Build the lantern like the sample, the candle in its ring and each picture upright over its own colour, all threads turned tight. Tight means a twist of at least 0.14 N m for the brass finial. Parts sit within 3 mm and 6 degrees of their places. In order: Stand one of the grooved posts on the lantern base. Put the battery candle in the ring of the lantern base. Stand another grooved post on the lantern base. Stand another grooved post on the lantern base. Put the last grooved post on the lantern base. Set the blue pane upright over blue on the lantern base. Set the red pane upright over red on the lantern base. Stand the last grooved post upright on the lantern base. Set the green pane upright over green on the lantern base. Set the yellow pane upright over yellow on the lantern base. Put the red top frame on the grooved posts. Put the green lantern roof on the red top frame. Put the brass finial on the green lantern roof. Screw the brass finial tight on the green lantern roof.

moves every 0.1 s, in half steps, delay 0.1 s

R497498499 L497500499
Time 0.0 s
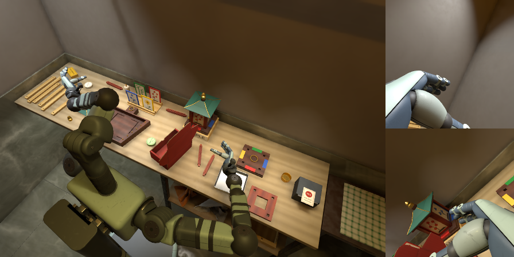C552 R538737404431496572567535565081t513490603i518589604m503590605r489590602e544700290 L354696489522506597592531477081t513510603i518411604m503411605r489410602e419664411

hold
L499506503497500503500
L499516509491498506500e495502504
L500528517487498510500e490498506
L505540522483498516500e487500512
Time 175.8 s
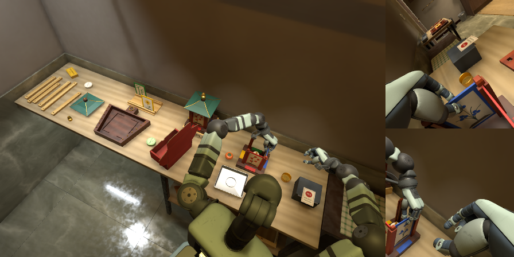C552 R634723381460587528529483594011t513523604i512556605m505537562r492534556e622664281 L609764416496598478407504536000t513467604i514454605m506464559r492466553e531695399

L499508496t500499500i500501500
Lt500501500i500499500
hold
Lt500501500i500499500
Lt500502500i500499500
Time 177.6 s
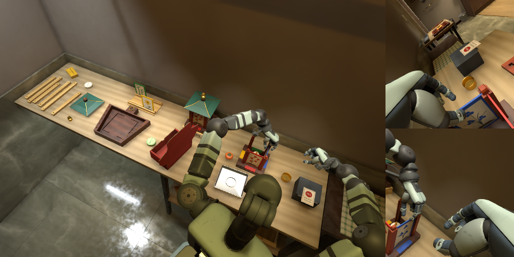C552 R634723381460587528529483594011t513523604i512556605m505537562r492534556e622664281 L609755416496597477406504534010t512477604i513444605m506464562r492466555e530692398

L497446499487476494500
L496452500485472495500
L496452501485470495500e465500510
L496452501484468493500e463500509
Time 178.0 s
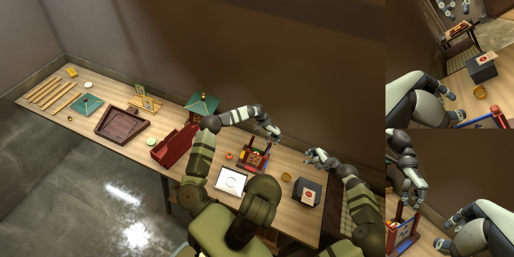C552 R634723381460587528529483594011t513523604i512556605m505537562r492534556e622664281 L609744416505594467402510514010t512477604i513444605m506464562r492466555e523688399

L496452500484468493500e464496506
L497452497484470493500
L497452497484470493500
L497456499485472495500
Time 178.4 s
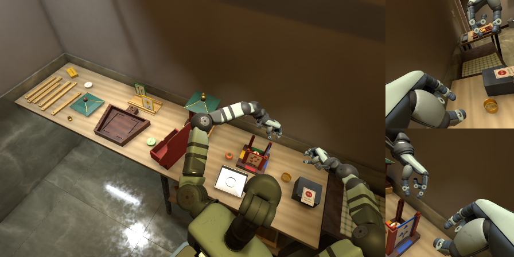C552 R634723381460587528529483594011t513523604i512556605m505537562r492534556e622664281 L609733416519589459402516489010t512477604i513444605m506464562r492466555e513687400

L499470498492484497500
hold
hold
L499500496500500500500
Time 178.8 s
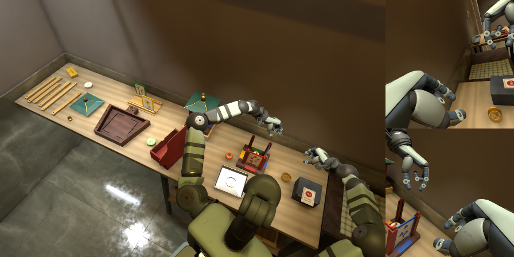C552 R634723381460587528529483594011t513523604i512556605m505537562r492534556e622664281 L609728416525587457404517478010t512477604i513444605m506464562r492466555e509686400

L499498496
hold
B499506506
B497517515
